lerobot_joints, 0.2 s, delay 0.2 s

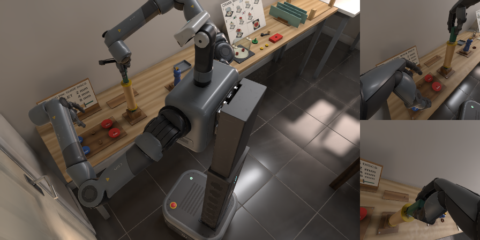R joints 123 46 -109 100 -90 83 -62, 520 -56 1139, 0 1 -100, 70 -71 0, 20, tips 16 25 123, 25 61 124, 6 62 125, -13 41 58. L joints 20 63 -5 113 95 -79 7, 518 246 1098, -30 -31 -90, -81 58 7, 46, tips 17 -3 123, 27 -89 125, 6 -44 75, -13 -40 66. Torso joints 738. Base. Camera -250 593 1974, 35 -51 -78, -84 -54 -2
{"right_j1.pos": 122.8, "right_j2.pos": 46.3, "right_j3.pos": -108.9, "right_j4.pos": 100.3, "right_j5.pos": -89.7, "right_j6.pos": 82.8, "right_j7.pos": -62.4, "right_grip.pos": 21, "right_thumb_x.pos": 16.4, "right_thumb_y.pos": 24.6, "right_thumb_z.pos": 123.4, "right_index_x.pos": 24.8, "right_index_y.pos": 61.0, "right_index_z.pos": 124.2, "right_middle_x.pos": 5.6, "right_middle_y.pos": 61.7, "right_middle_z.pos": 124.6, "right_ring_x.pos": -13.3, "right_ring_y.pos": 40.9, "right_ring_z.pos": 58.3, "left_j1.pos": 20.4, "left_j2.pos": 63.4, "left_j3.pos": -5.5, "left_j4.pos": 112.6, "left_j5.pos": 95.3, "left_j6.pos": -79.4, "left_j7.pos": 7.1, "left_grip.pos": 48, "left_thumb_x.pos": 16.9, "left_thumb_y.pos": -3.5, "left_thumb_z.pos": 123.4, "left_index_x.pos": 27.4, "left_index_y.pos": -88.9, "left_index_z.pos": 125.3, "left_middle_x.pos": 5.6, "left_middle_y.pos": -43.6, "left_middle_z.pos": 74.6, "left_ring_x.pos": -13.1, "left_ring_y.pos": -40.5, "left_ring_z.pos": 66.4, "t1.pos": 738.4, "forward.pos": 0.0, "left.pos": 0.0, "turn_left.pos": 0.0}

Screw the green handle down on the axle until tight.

{"right_j1.pos": 118.8, "right_j2.pos": 34.2, "right_j3.pos": -111.4, "right_j4.pos": 79.2, "right_j5.pos": -69.9, "right_j6.pos": 101.6, "right_j7.pos": -32.1, "right_grip.pos": 6, "right_thumb_x.pos": 19.5, "right_thumb_y.pos": 51.6, "right_thumb_z.pos": 114.6, "right_index_x.pos": 23.8, "right_index_y.pos": 49.2, "right_index_z.pos": 119.9, "right_middle_x.pos": 5.6, "right_middle_y.pos": 48.7, "right_middle_z.pos": 118.9, "right_ring_x.pos": -13.3, "right_ring_y.pos": 41.7, "right_ring_z.pos": 57.5, "left_j1.pos": 20.5, "left_j2.pos": 63.4, "left_j3.pos": -5.5, "left_j4.pos": 112.6, "left_j5.pos": 95.3, "left_j6.pos": -79.5, "left_j7.pos": 7.2, "left_grip.pos": 49, "left_thumb_x.pos": 16.8, "left_thumb_y.pos": -3.3, "left_thumb_z.pos": 123.9, "left_index_x.pos": 27.0, "left_index_y.pos": -88.9, "left_index_z.pos": 125.3, "left_middle_x.pos": 5.6, "left_middle_y.pos": -43.6, "left_middle_z.pos": 74.7, "left_ring_x.pos": -13.2, "left_ring_y.pos": -40.5, "left_ring_z.pos": 66.5, "t1.pos": 737.7, "forward.pos": 0.0, "left.pos": 0.0, "turn_left.pos": 0.0}
